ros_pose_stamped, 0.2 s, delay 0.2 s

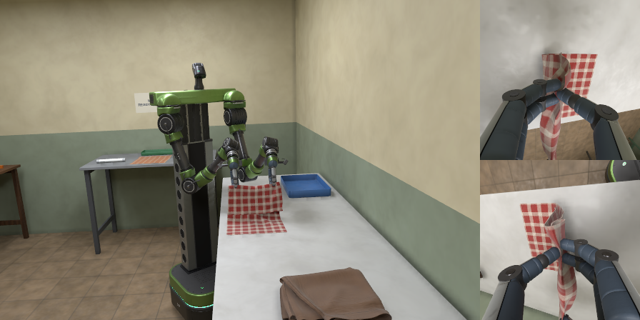R 482 -52 188, 27 -11 -96, -83 47 -29, 0, tips 0 -8 142, 12 8 145, -12 9 145. L 590 118 188, 25 -15 -96, 81 -51 29, 0, tips 0 4 141, 12 -7 144, -12 -7 144. Base. Camera 1992 -1002 709, -82 53 -21, 55 83 -4
right_pose: {position: {x: 0.4817, y: -0.0517, z: 0.1884}, orientation: {x: -0.499, y: 0.854, z: -0.116, w: 0.090}}
right_gripper: {position: 0.0000}
right_thumb: {thumb_x: 0.0000, thumb_y: -0.0085, thumb_z: 0.1420}
right_index: {index_x: 0.0115, index_y: 0.0084, index_z: 0.1448}
right_middle: {middle_x: -0.0115, middle_y: 0.0089, middle_z: 0.1447}
left_pose: {position: {x: 0.5896, y: 0.1179, z: 0.1884}, orientation: {x: 0.865, y: 0.480, z: 0.071, w: 0.128}}
left_gripper: {position: 0.0000}
left_thumb: {thumb_x: 0.0000, thumb_y: 0.0042, thumb_z: 0.1411}
left_index: {index_x: 0.0115, index_y: -0.0072, index_z: 0.1443}
left_middle: {middle_x: -0.0115, middle_y: -0.0070, middle_z: 0.1444}
base: {forward: 0.0000, left: 0.0000, turn_left: 0.000}

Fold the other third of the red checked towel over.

right_pose: {position: {x: 0.4775, y: -0.0560, z: 0.1604}, orientation: {x: -0.505, y: 0.852, z: -0.107, w: 0.087}}
right_thumb: {thumb_x: 0.0000, thumb_y: 0.0119, thumb_z: 0.1306}
right_index: {index_x: 0.0115, index_y: -0.0087, index_z: 0.1365}
right_middle: {middle_x: -0.0115, middle_y: -0.0096, middle_z: 0.1358}
left_pose: {position: {x: 0.5852, y: 0.1133, z: 0.1602}, orientation: {x: 0.866, y: 0.480, z: 0.067, w: 0.119}}
left_thumb: {thumb_x: 0.0000, thumb_y: -0.0134, thumb_z: 0.1304}
left_index: {index_x: 0.0115, index_y: 0.0088, index_z: 0.1365}
left_middle: {middle_x: -0.0115, middle_y: 0.0100, middle_z: 0.1356}
base: {forward: 0.0000, left: -0.0003, turn_left: 0.000}
